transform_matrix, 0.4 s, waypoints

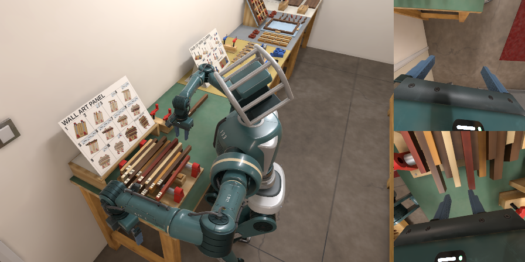R 348 -123 132, 0 1 -100, 97 -25 0, 41. L 370 448 230, 0 -1 -100, -90 43 0, 110. Base. Camera 54 796 1059, 17 -71 -68, -97 -23 1
right matrix: 0.251 0.968 0.000 0.348 0.968 -0.251 0.009 -0.123 0.009 -0.002 -1.000 0.132; gripper: 0.041
left matrix: -0.427 -0.904 0.001 0.370 -0.904 0.427 -0.007 0.448 0.006 -0.004 -1.000 0.230; gripper: 0.110
base: 0.000 0.000 0.000

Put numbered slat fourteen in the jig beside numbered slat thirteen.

right matrix: 0.250 0.968 -0.003 0.361 0.968 -0.250 0.002 -0.273 0.001 -0.003 -1.000 0.131
left matrix: -0.427 -0.904 0.001 0.370 -0.904 0.427 -0.006 0.448 0.005 -0.003 -1.000 0.230
